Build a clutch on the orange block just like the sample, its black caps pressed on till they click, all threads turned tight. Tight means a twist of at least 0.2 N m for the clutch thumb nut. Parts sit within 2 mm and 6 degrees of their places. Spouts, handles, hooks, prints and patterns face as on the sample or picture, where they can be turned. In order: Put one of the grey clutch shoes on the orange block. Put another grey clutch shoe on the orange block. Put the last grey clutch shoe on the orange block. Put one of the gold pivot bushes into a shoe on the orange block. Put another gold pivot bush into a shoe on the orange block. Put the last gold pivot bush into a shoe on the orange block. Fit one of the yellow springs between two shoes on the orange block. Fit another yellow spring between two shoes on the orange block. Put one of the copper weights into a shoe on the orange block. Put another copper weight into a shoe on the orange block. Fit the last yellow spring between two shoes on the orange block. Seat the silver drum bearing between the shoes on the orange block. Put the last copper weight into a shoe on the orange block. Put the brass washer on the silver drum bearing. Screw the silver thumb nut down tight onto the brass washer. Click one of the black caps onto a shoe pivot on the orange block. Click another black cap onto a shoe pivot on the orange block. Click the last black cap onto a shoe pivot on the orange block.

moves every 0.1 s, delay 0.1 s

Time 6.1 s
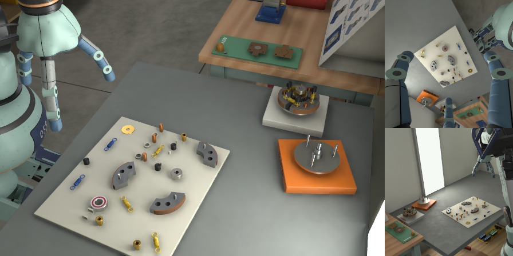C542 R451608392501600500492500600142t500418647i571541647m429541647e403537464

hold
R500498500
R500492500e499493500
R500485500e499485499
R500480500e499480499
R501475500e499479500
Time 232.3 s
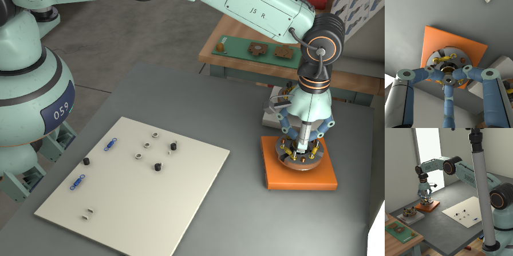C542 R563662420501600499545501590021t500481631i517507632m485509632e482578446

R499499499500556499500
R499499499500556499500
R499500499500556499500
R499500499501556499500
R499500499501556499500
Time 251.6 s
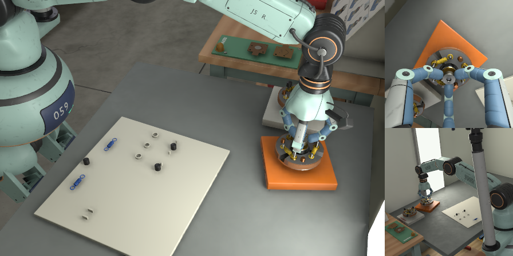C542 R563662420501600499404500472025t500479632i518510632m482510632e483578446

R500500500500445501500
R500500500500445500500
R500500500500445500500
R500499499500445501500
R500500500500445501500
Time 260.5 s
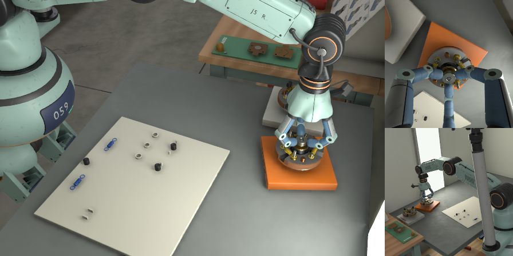C542 R563662420501600499511499401026t500479633i518510632m482511633e483578446

R500500500500447500500
R500500500500446500500
R500500500499446501500
R500500500499447501500
R500500500500447501500
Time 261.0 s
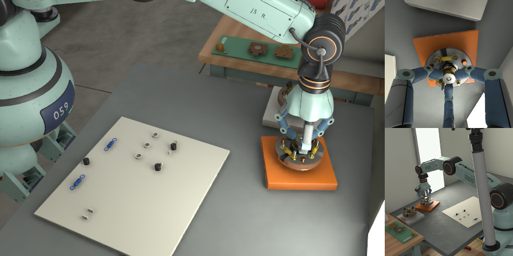C542 R563662420501600498589498455026t500479633i518510632m482511633e482578447

R500500499500446501500
R500500500500446501500
R500500500500447501500
R500500500500447501500
R500500500500445501500
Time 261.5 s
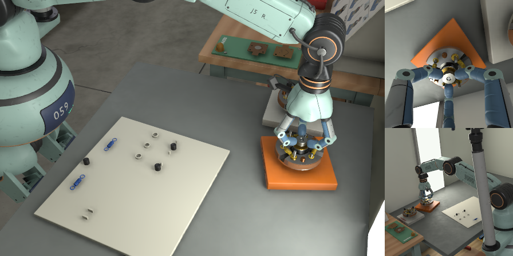C542 R563662420501600499586500551026t500479633i518510632m482511633e483578446

R500500500500447500500
R500500500500450500500
R500500500499469500500
R500500500499488500500
hold
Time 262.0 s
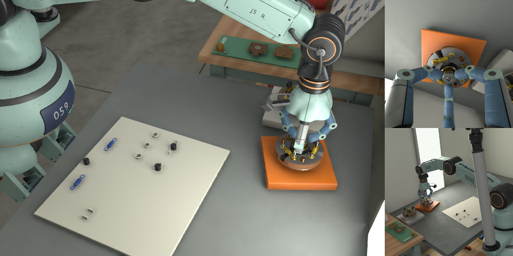C542 R563662420502600498534501594026t500479633i518510632m482511633e482577447

hold
Rt500505500i496498501m504497500
hold
Rt500505500i496498500m505497500
Rt500502498i496498497m504498497
Rt500508494i488493491m512494491
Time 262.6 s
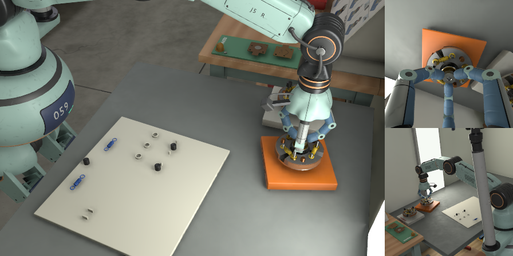C542 R563662420501600498534501594020t500483632i516509632m484509632e482577447

Rt500513490i482489485m518490485
Rt500510493i485492489m514492489
hold
R500500500500503500500
R500500500501521500500
R500500500501539500500
R500500501500548500500t500511493i484491489m515492489
R500500501500549499500t500512492i482490487m517491487
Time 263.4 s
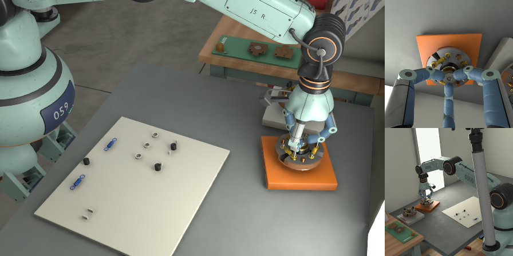C542 R563662420501600499568500574020t500483632i516509632m484509632e482578446

R500500500500549499500t500514491i481489485m519490485
R500500500500550499500t500514490i480489483m520489484
R500500500500550499500m519489484
R500500500500550499500
R501500500500550499500
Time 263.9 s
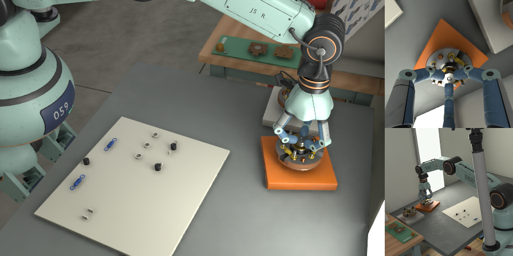C542 R563662420501600498599499490020t500483632i517509632m485509632e482577447

R501500500501549499500
R501500500501550499500
R501500500500550499500
R501500500500550499500
R501500500500546499500
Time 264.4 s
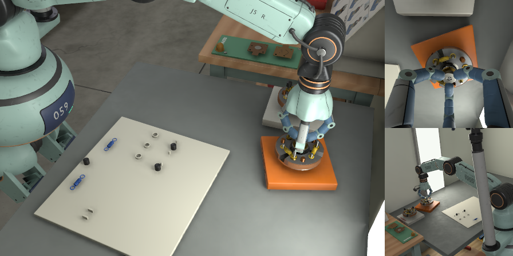C542 R563662420501600499551499414020t500483632i517509633m485509632e482578446

R501500500500528500500
R501500500500510500500
Ri477492483m516486484
hold
R501500499499503500500
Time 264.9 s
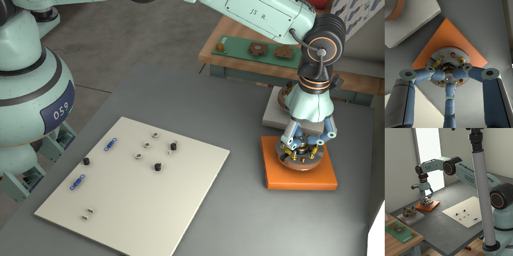C542 R563662420501600499519499402019t500483632i518507632m486510632e483578446

R501500499500522500500
R501500499500541499500
R501500499500551499500
R501500499500553499500
R501500499500553499500i476494482m516485484
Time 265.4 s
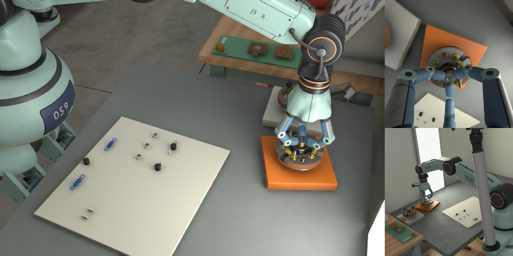C542 R563662420501600499460500408019t500483632i518507632m487511632e483578446

R500500499500550499500
R500500499500532500500
Ri474497482m514480484
hold
Ri473499482m512478483
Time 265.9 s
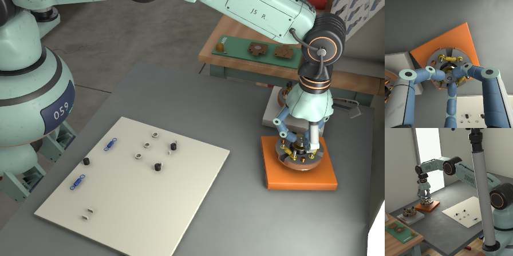C542 R563662420501600499417500444021t500483632i519504632m488514632e483578446

R500500499500503500500
R500500499500514500500i473500481m512477483
R499500499500525500500
R499501499500531499500i473502482m512475482
R499501500499530499500t501513491i473504482m511473482
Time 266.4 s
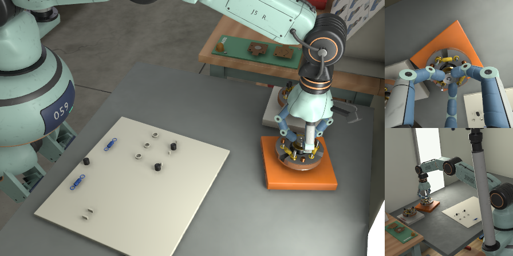C542 R563662420501600499404501471021t500483632i518502632m488516632e482578446

R499501500500520500500
Rt501513492i473506482m510471482
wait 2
Rt500507496i484502491m507484491
Rt500500499i500499500m501500500
Rt500498500i502501500m498501500
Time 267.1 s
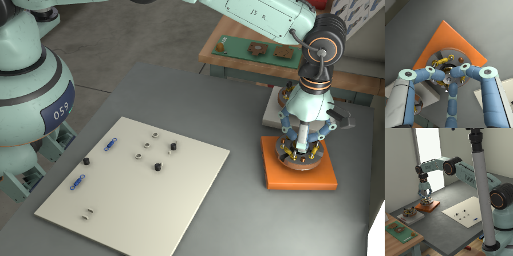C542 R563662420501600499401501487021t500483632i518501632m489516632e482578446

Rt500496500i504503500m496502500
Ri503503500
hold
Ri501503500m498499500
Ri500505500m497496500
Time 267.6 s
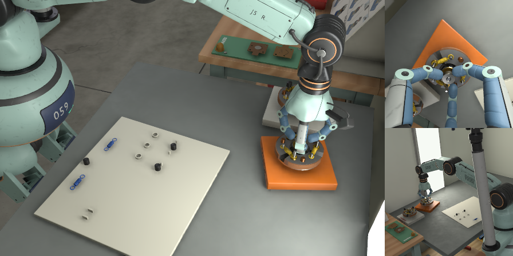C542 R563663420501600499401501488028t500479631i521504632m485518632e482578446

Rt500499501i499506500m497495500
Ri498505500m497495500
hold
Rm499498500
hold
R500496500t500501500i498500500m501498500
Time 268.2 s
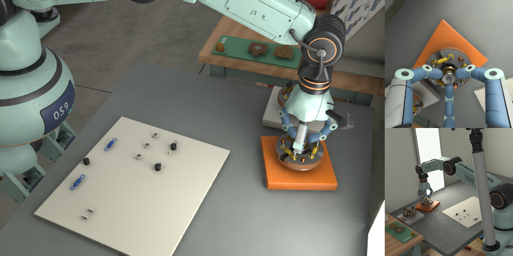C542 R563662420501600499401501488028t500478632i519510632m481512632e482578446

R500490500t500505498i494497497m506496497
R494487500t500502499i498499499m502498499
R483487499500501500500t500506497i493496496m507496496
R470488498500502500500t500500501i499500500m501499500
R460492498500503500500t500504498i494497497m506497497
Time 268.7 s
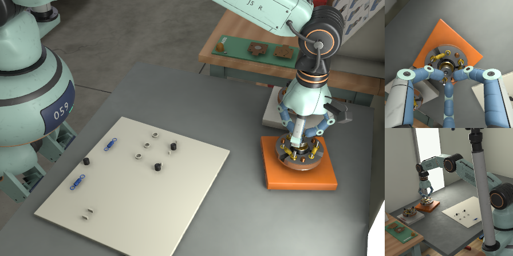C542 R558657419501600499401501489017t500482630i514508630m486508630e478566446

R453495498500504501500t500499501i501501502m499500502
R450498498500504501500t500503499i497498499m504498499
R448500498500504501500t500498502i504502503m496502503
R447501497501504501500
R447503497501504501500t500498502i503502503
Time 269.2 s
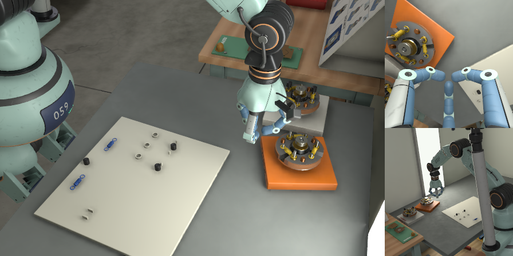C542 R532656418501600499400501496015t500483631i513508630m488507631e464543446

R448504497500505501500
R448506498500505501500
R449508498501504501500
R450511497501504501500
R453513497500505501500
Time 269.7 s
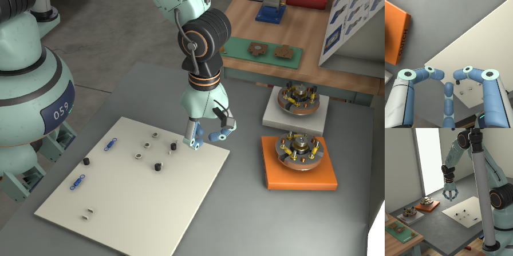C542 R504659416501600500400501504020t500482633i515509633m485509632e451532445

R459516498500504501500
R466518499500504501500
R475519499500504501500
R484519499
R491517499500501500500
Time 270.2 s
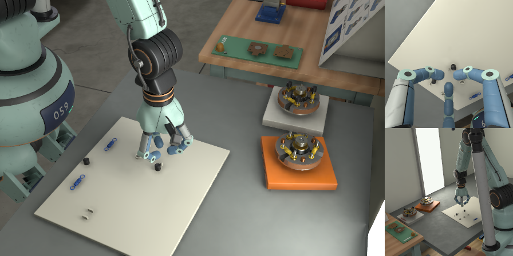C542 R486668414500600500401500512020t500482633i515509633m485509632e449532442

R496514500500501500500
R500508500
hold
R500501500
hold
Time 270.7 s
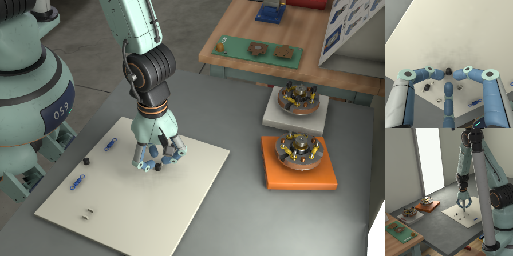C542 R484673414500600500401500513020t500482633i515509633m485509632e451535440

R500500500
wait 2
R500503500
R500506500
R500508500
R500509500
R500508500
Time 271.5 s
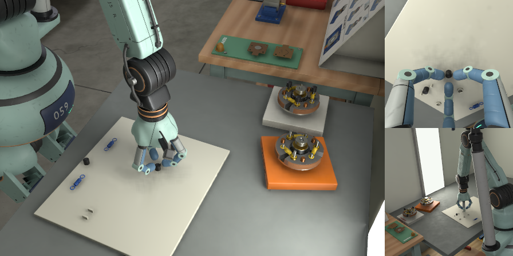C542 R484676414500600500401500513020t500482633i515509633m485509632e453537439

R500507500
R500505500
R500503500
hold
hold
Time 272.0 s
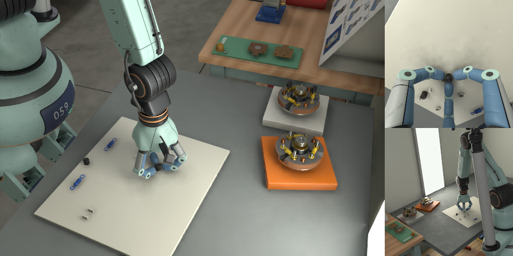C542 R484679414500600500401500513020t500482633i515509633m485509632e454538438

Rt500506500i496497500m504498501
hold
Ri495497500m504498500
Rt500505500i495497500m505497500
Rt500501499i498499498m502499498
Rt500502497i496498496m505497496
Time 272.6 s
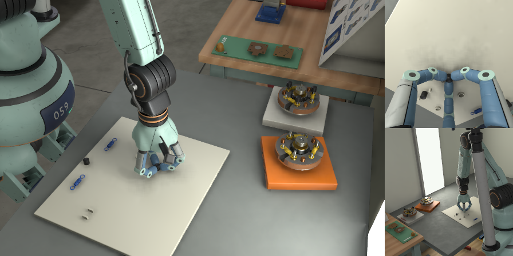C542 R484679414500600500401500513010t500488633i512506634m488507634e454538438

Rt500504496i493496494m507496494
Rm507496495
hold
hold
R500494500
R500486500
